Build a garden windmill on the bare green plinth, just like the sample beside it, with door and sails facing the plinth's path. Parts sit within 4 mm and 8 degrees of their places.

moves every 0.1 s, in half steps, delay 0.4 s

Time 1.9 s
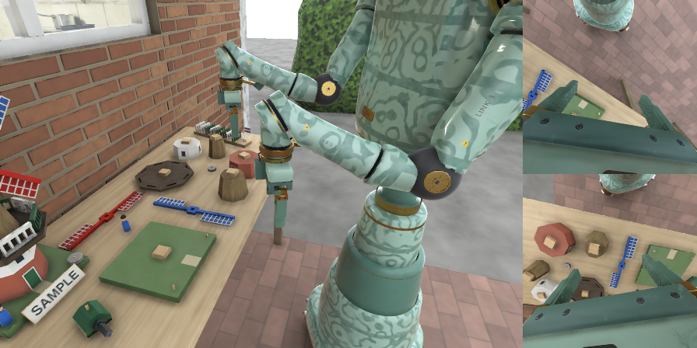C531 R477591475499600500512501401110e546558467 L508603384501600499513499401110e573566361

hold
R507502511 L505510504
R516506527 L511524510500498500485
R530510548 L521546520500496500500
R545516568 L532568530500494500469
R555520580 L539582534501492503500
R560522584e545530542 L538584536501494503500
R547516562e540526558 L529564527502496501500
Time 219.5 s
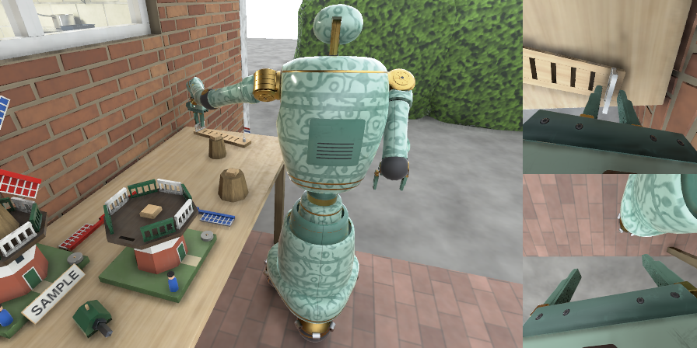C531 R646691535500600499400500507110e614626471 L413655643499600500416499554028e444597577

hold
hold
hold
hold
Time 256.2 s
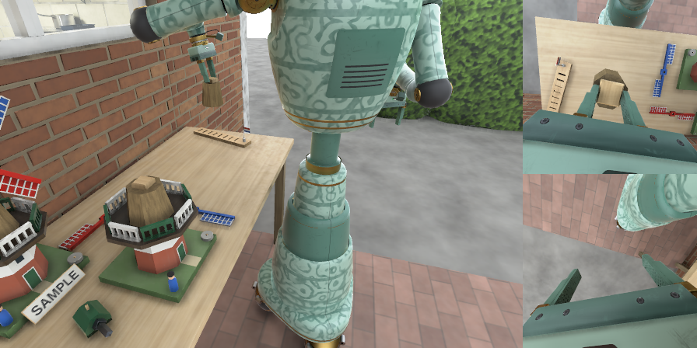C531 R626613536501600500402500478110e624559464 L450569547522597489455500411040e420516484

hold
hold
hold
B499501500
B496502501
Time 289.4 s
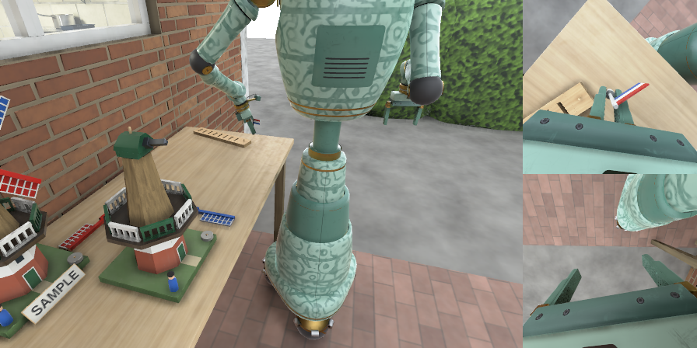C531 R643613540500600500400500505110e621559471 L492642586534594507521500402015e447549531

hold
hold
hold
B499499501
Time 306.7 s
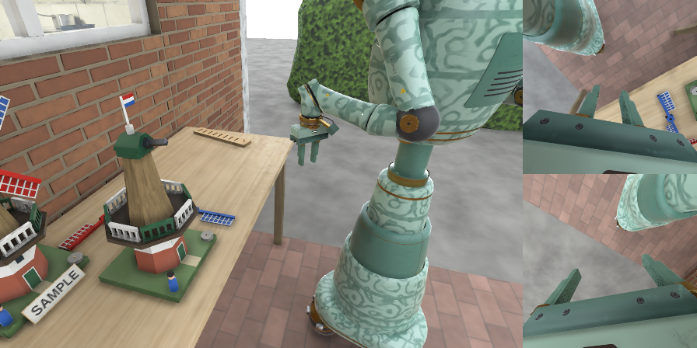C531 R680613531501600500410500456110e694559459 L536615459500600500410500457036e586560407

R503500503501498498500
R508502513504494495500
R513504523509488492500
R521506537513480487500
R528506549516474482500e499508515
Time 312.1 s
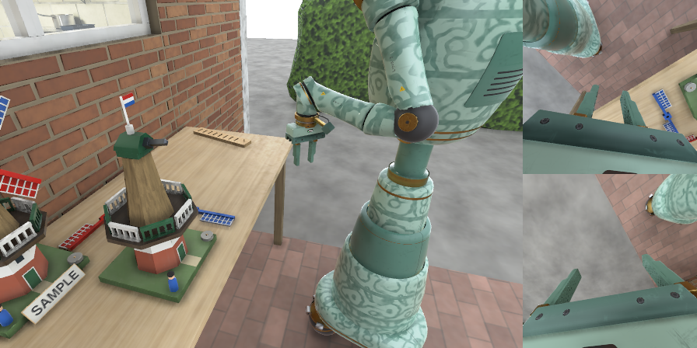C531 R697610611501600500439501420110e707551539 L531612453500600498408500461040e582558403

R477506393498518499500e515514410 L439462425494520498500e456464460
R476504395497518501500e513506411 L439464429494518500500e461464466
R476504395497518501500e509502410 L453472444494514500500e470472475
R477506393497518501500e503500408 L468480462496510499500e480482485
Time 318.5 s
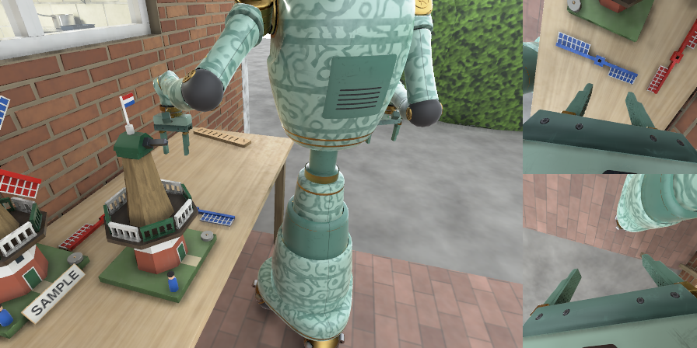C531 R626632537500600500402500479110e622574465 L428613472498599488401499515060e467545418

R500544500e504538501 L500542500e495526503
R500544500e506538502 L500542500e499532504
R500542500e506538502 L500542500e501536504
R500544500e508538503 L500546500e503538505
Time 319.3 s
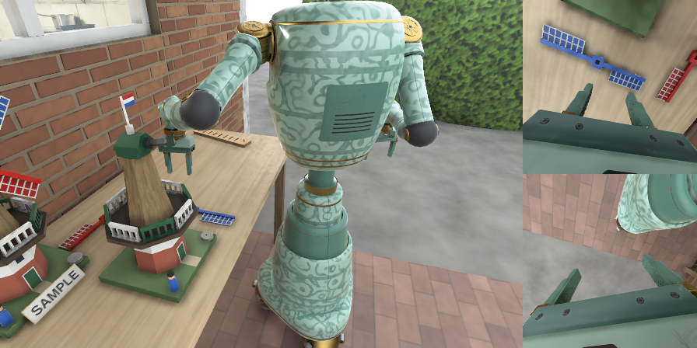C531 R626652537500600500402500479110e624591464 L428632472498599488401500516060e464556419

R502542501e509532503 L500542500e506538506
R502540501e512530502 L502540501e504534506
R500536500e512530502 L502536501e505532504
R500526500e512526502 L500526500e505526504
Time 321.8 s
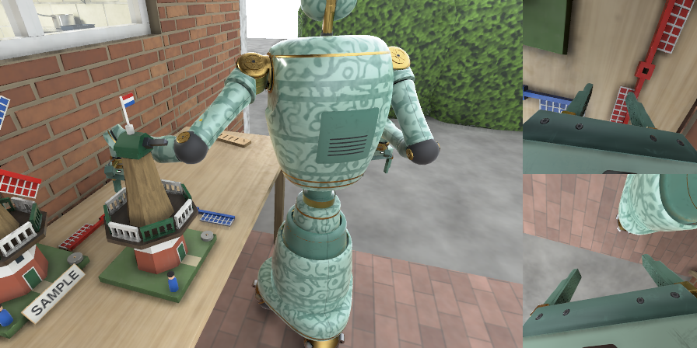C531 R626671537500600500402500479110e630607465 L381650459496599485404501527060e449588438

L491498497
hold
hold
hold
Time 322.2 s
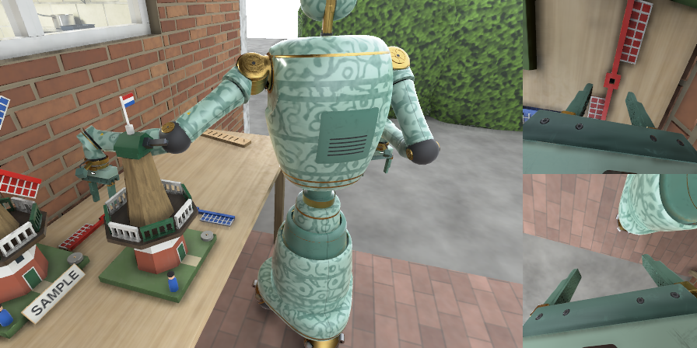C531 R626671537500600500402500479110e630607465 L365649455496599484405501531060e437585447

hold
hold
L501518498
L503538497
L501552496500498500500
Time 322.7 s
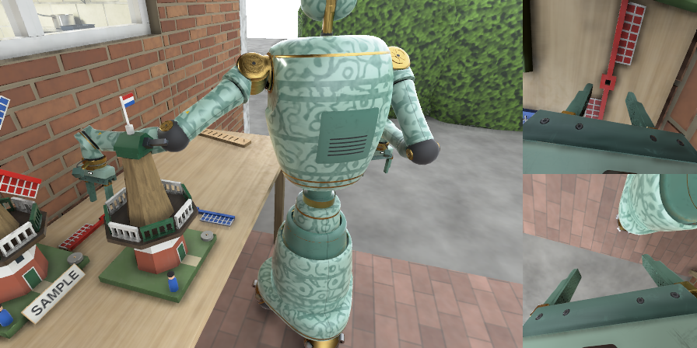C531 R626671537500600500402500479110e630607465 L363649454495599484405500531060e437585448

L500558494499496502500
L499552496
L501538496
L501520498
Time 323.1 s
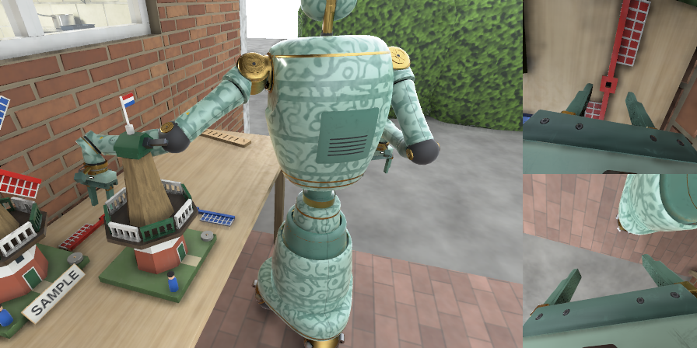C531 R626671537500600500402500479110e630607465 L364654454495598483405500531060e437586449

hold
hold
L500500500500500500460
L500500500500500500460
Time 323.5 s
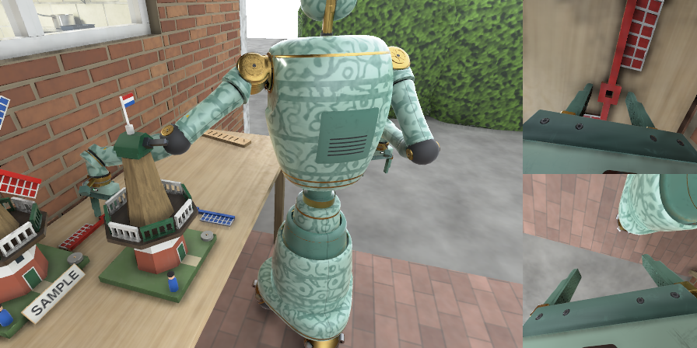C531 R626671537500600500402500479110e630607465 L364664453494598483404500530060e436590453

L500500500500500500460
L498500499500500500467
hold
L500500500
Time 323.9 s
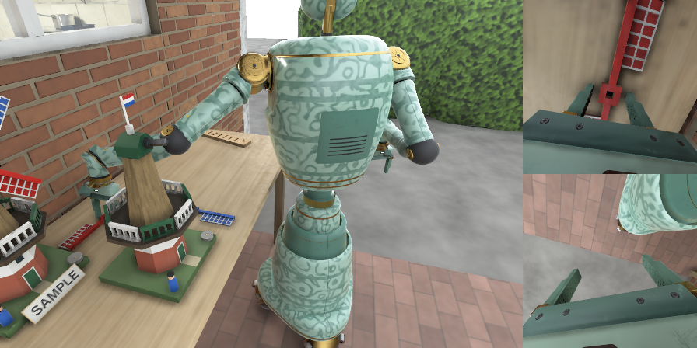C531 R626671537500600500402500479110e630607465 L364664453495598483405500530042e436590454

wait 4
L502482501501502503500
L505460504504506508500
L516436508506512515500
L527418513509516522500e567498426
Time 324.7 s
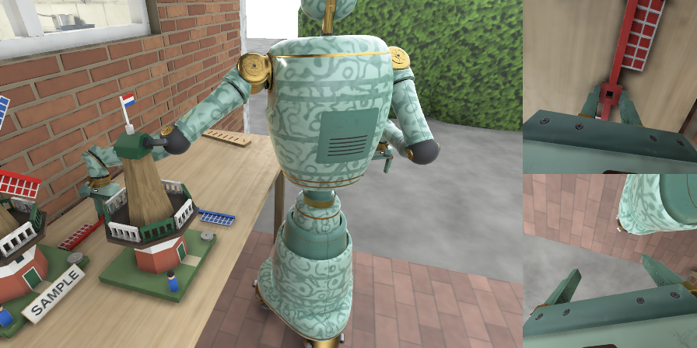C531 R626671537500600500402500479110e630607465 L364664453495598483405500530033e436590454

L533406515511520525500
L535404516510520527500
L534406518509520528500
L536406518509520528500e570502460
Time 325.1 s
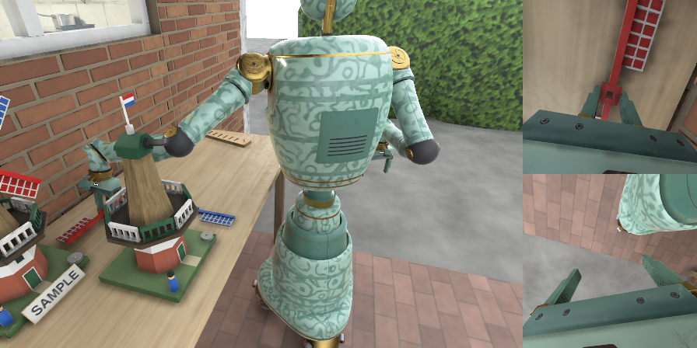C531 R626671537500600500402500479110e630607465 L365657454488598486406493534033e441589445

L536406518508520528500e565524482
L538404519508520528500e563528489
L538404519505520529500
L539404515504520531500
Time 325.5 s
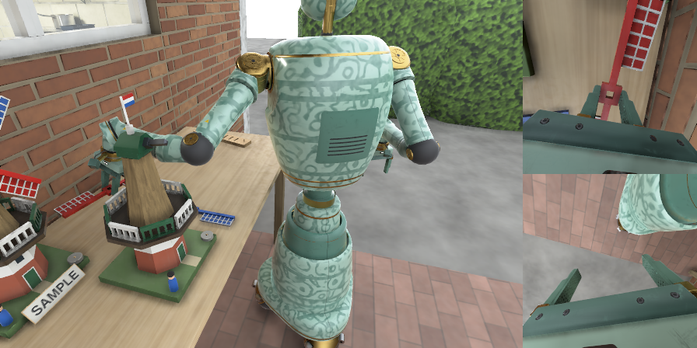C531 R626671537500600500402500479110e630607465 L372636458466594496416472547033e458588431

L539404511504520531500e555502487
L539402509504518531500e554504491
L540404507504518531500e553504493
L542404501504518531500e552504496
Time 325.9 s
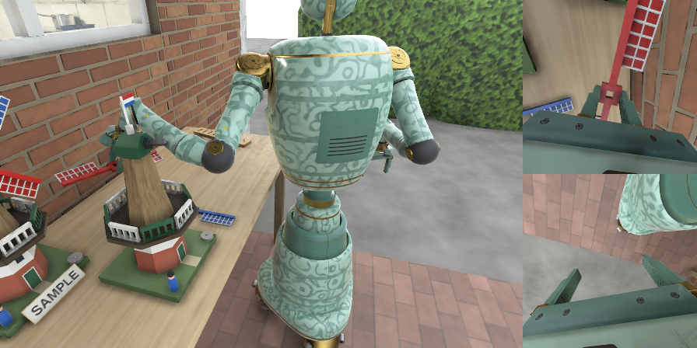C531 R626671537500600500402500479110e630607465 L381615462447584507432453556033e471591427

L544402496504516533500e553506499
L545402492501516534500e552506501
L546404488501514534500e549510506
L546404482503514535500e546512509
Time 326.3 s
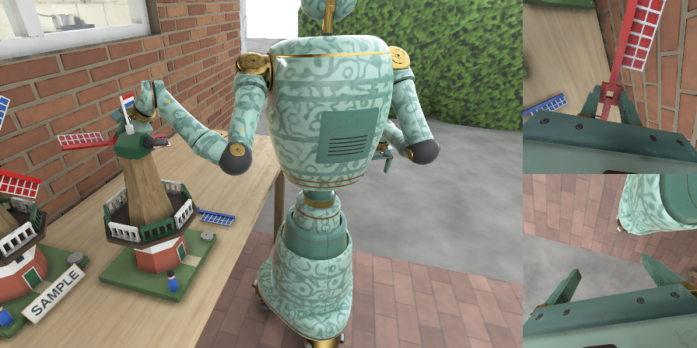C531 R626671537500600500402500479110e630607465 L389594464431570517453438563033e483591424

L546406475501514534500e541514510
L548408470501512536500e543506510
L549410466501512536500
L550410464501510536500
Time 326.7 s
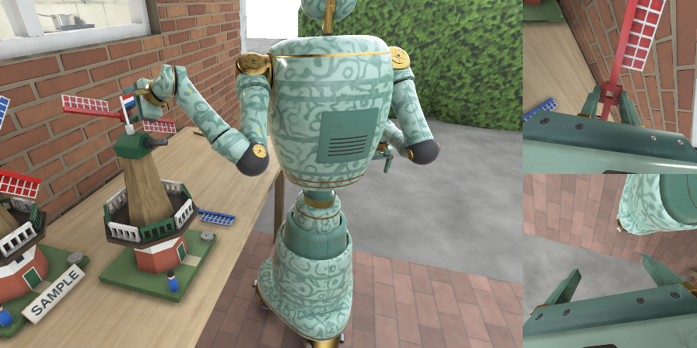C531 R626671537500600500402500479110e630607465 L399573462418551527477429567033e494592424

L549414462501508536500
L548420463501508534500
L540444469501506528500
L527470477500504519500
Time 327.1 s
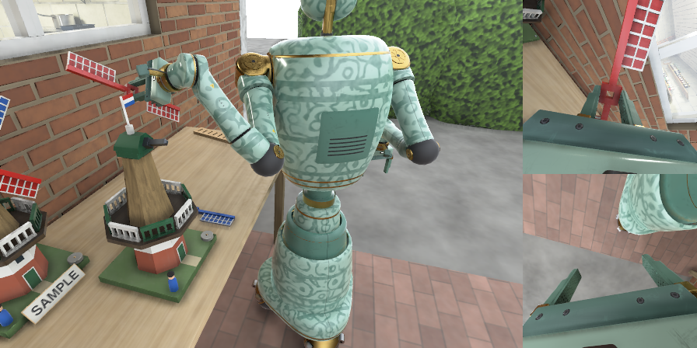C531 R626671537500600500402500479110e630607465 L410553456411530535502426568033e504593426

L513486487e509506505
hold
hold
L500500500
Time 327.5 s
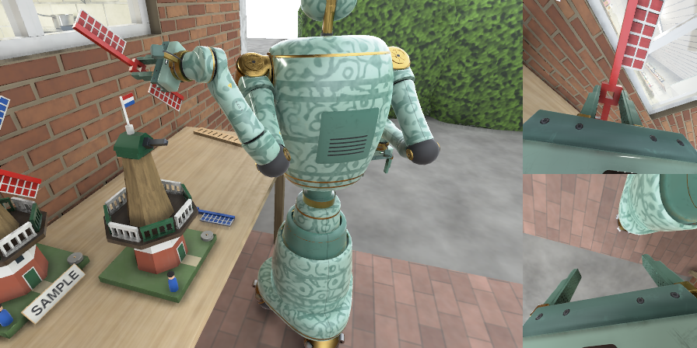C531 R626671537500600500402500479110e630607465 L420537449409509540522430567033e507595428

hold
hold
B499499502
B495493510
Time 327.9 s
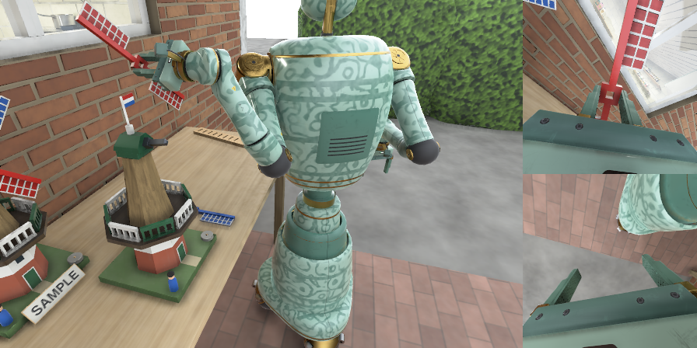C531 R626671537500600500402500479110e630607465 L422536448409505541526430567033e508596429

B489486520
B484479529
B480474536
B478470541
B477469542
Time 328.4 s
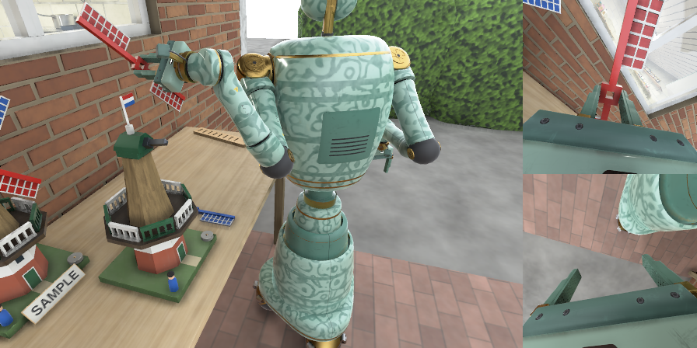C531 R627671538500600500403500477110e632607465 L424536444408506539524430568033e511596427

B477470542
B479472538
B483477532
B487483524
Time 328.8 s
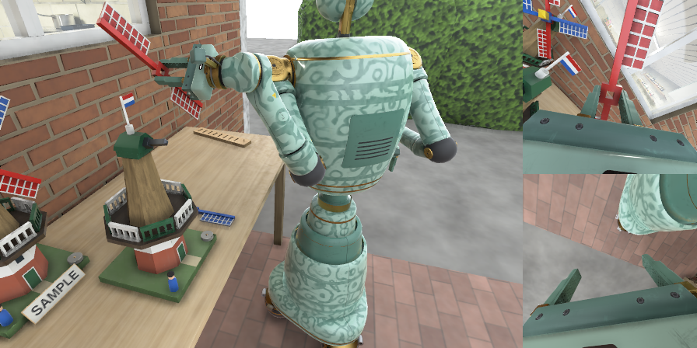C531 R635671539500600500406500466110e646607468 L444536424404505528517430570033e529596418

B492490513
L496502501500500500500
hold
hold
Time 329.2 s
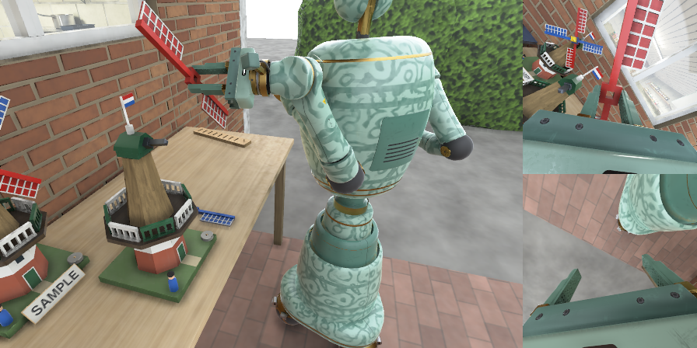C531 R641671542500600500410500456110e661607473 L465535407402505518509430571033e551596409

hold
hold
L492512497
L482528496
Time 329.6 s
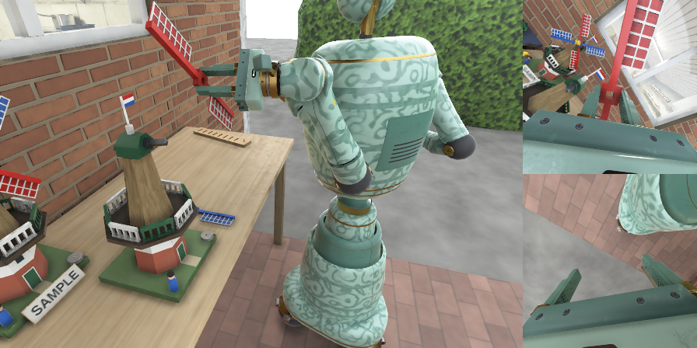C531 R642671542500600500411500455110e664607474 L467536404401505516508430571033e556596408

L471548492e495528521
L463566490e494536530
L460576487
L458578486
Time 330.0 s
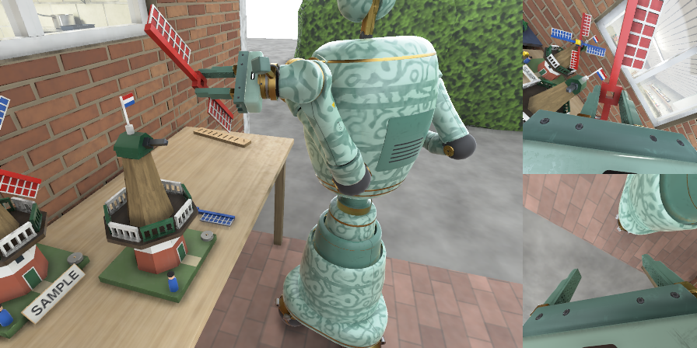C531 R642671542500600500411500455110e664607474 L466538404402505517508431571033e555597408

L458576488501500498500
L461572489
L471554492
L481536494
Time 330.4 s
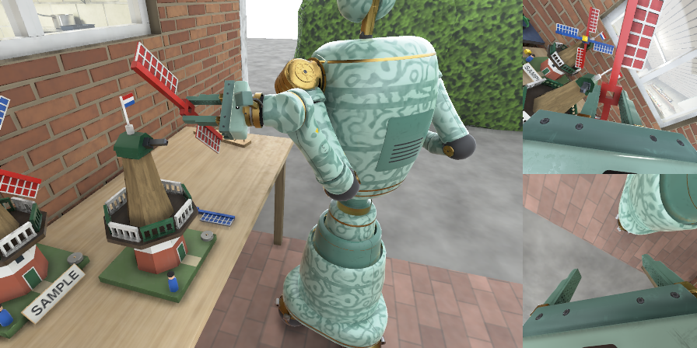C531 R642671542500600500411500455110e664607474 L458552402402505517509431571033e552606414

L491518495
hold
hold
hold
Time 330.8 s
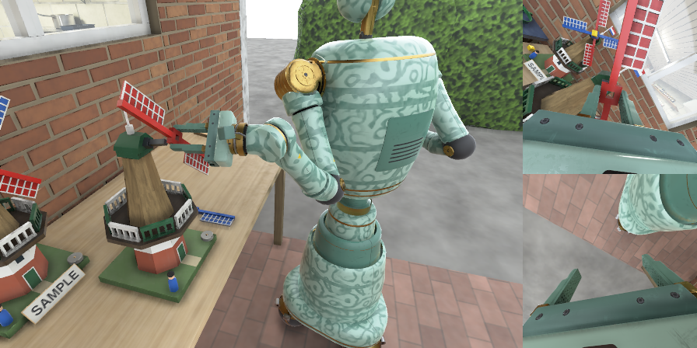C531 R642671542500600500411500455110e664607474 L451566399402505517509430571033e545614422

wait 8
L501500498
hold
hold
hold
L499498502
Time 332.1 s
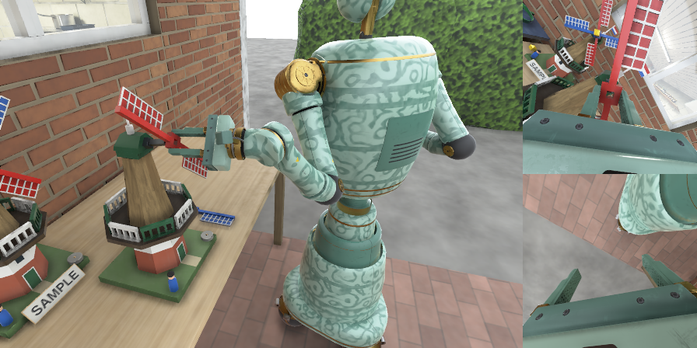C531 R642671542500600500411500455110e664607474 L450567399402506517508430571033e545615423

L497496503
L494496504
L492498504
L491500501501500498500
L491500501
L491502503
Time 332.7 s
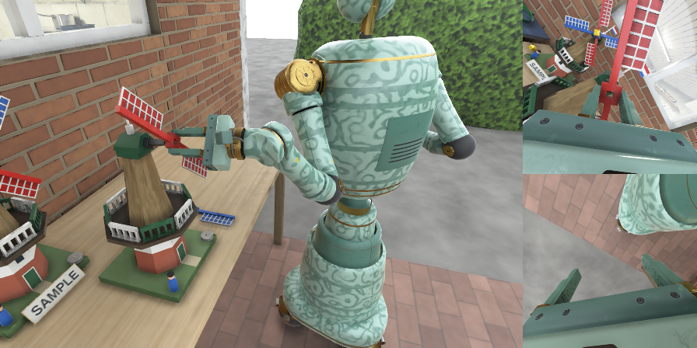C531 R642671542500600500411500455110e664607474 L450567399402506517508430571033e544615423

L490502505
L489500502
L491500503e485504501
L493502502
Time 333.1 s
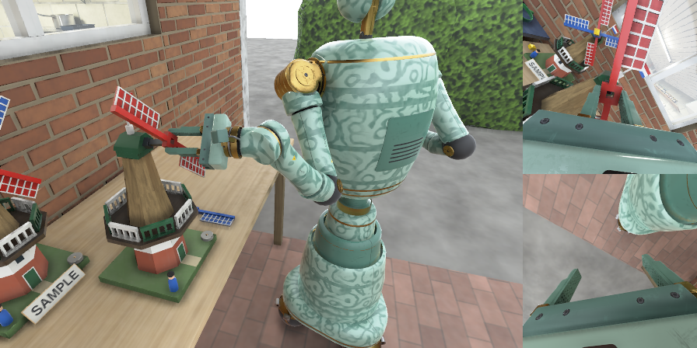C531 R642671542500600500411500455110e664607474 L448567400402506517508430571033e543615422

hold
hold
hold
L497498501
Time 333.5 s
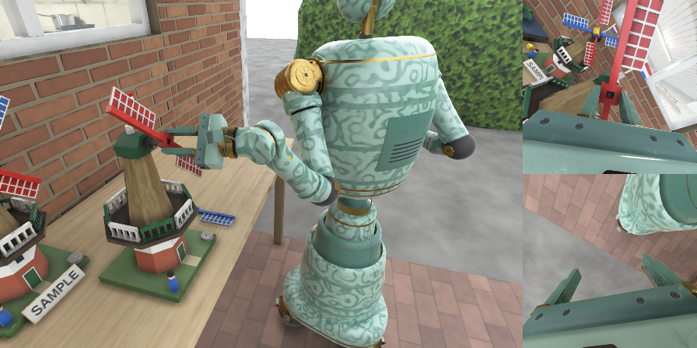C531 R642671542500600500411500455110e664607474 L446567400402506517508430571033e541615422

L495500503
L491500503
L491502503
L491502503
L491502503
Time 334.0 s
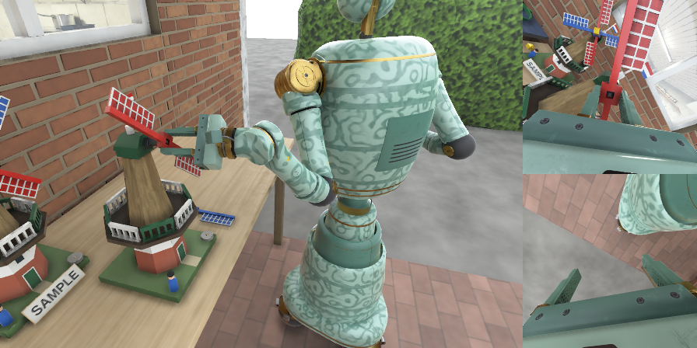C531 R642671542500600500411500455110e664607474 L445567401402506517508430571033e540616422

L491500503
L491500503
L491502503
L489502502
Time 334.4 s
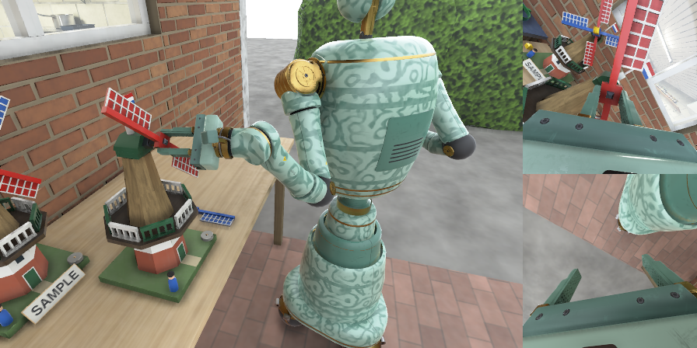C531 R642671542500600500411500455110e664607474 L443568401402506517508430571033e539616422

L489500502
L491500503
L491502503
L491502503
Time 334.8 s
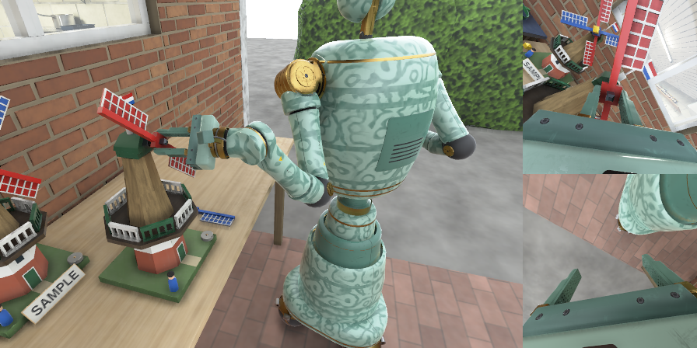C531 R642671542500600500411500455110e664607474 L441568402402506517508430571033e537617422

L491500503
L491500501
L493500502
L500500500
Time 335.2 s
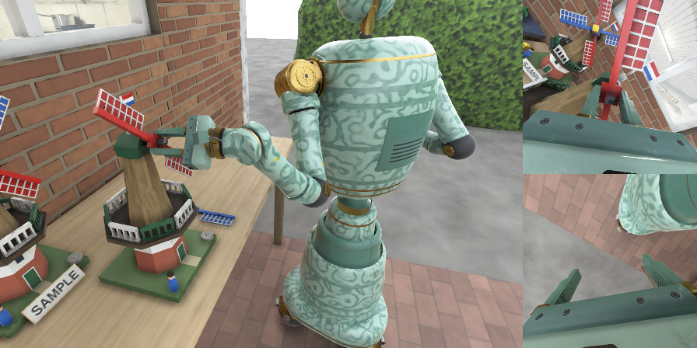C531 R642671542500600500411500455110e664607474 L439569403402506517508430571033e535617422

hold
hold
hold
hold
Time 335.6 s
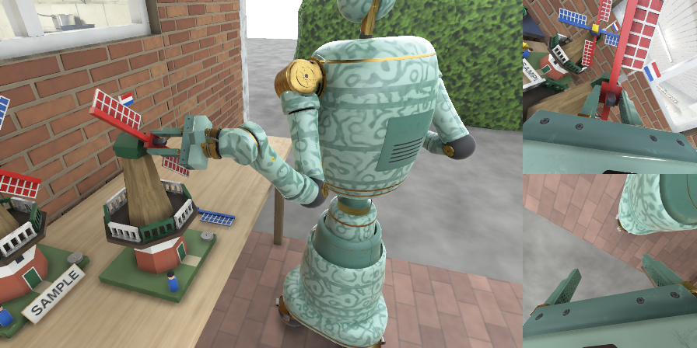C531 R642671542500600500411500455110e664607474 L437569403402506517508430571033e534617422

hold
L501502498
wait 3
L501500498500500500519
hold
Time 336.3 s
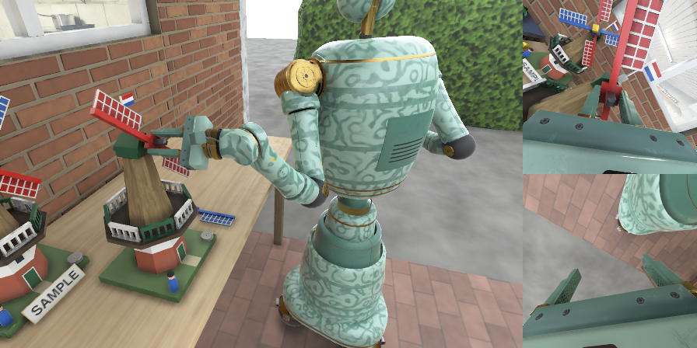C531 R642671542500600500411500455110e664607474 L437569403402506517508430571033e534617422

L500500500
hold
hold
hold
hold
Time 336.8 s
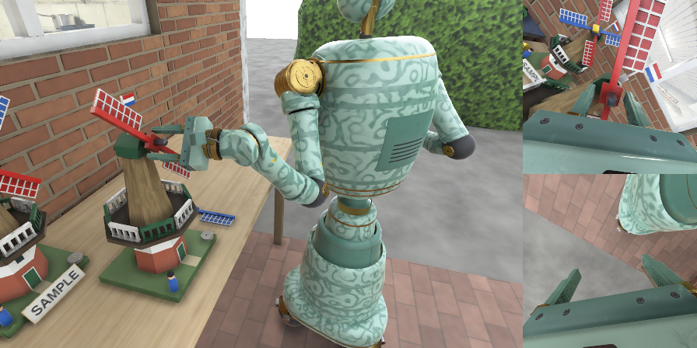C531 R642671542500600500411500455110e664607474 L437569402402506517508430571052e534617422

hold
L514498496
L528494492
L537492489
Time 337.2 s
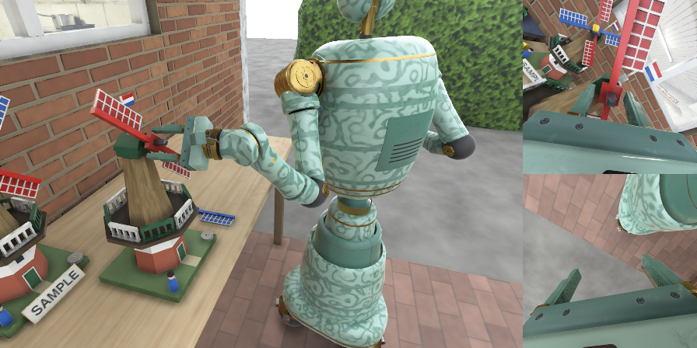C531 R642671542500600500411500455110e664607474 L437569403402506517508430571052e534617422

L540492488
L535492489
L530494491
L519496494
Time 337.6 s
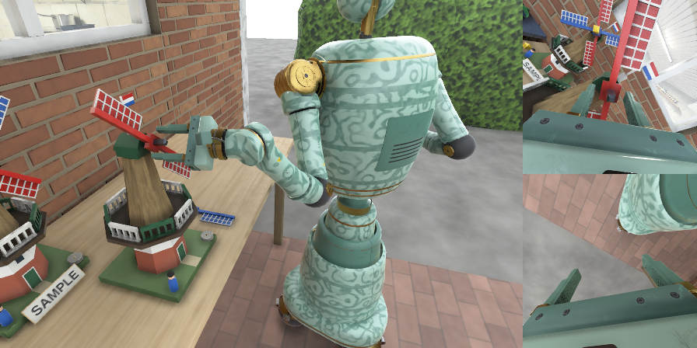C531 R642671542500600500411500455110e664607474 L441568402402506517508430571052e537617422

hold
hold
hold
hold
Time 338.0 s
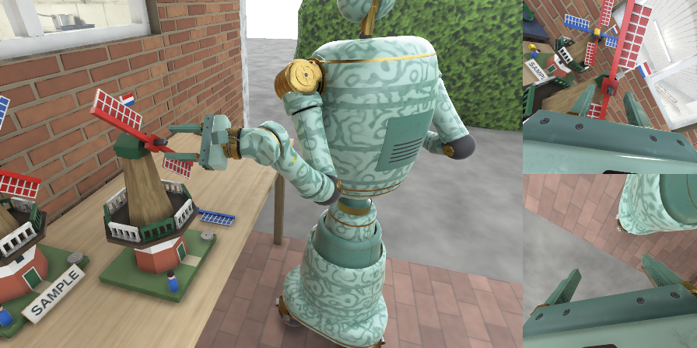C531 R642671542500600500411500455110e664607474 L449567399402506517508430571052e543615422

hold
R500492500e508492503 L500494500e508490496
R500480500e515482505 L501482498e520472490
R500468500e519470506 L501468498e529454484
R500460500e519464506 L501458498e529444482
R500450500e520460504 L501450498e526440479
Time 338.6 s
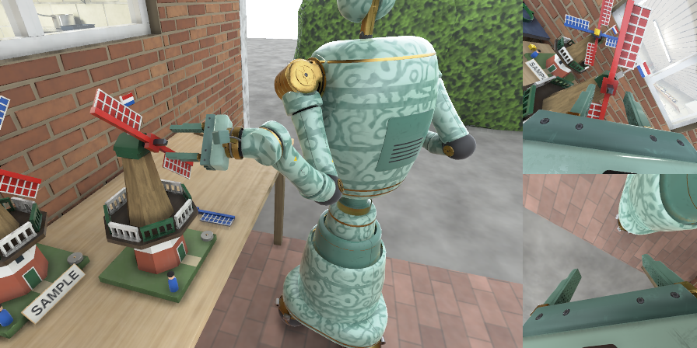C531 R642671542500600500411500455110e664607474 L449567399402506517508430571052e544615422

R500444500e518460504 L501444498e523438476
R500450500e514460503 L500450500e519444481
R500454500e511460504 L501454503e515448486
R500456500e511462504 L501456503e515450488
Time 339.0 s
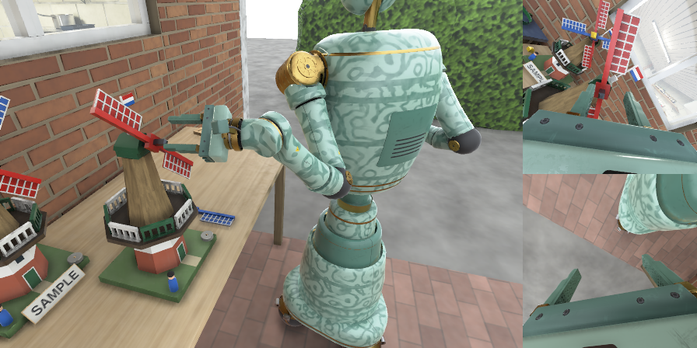C531 R642665542500600500411500455110e668601475 L449561399402506517508430571052e549606419

R499458502e511462504 L500458500e513452487
R499458502e509462503 L500458500e512452489
R500460500e509460503 L500458500e511452491
R500456500e513458504 L500454500e513446487
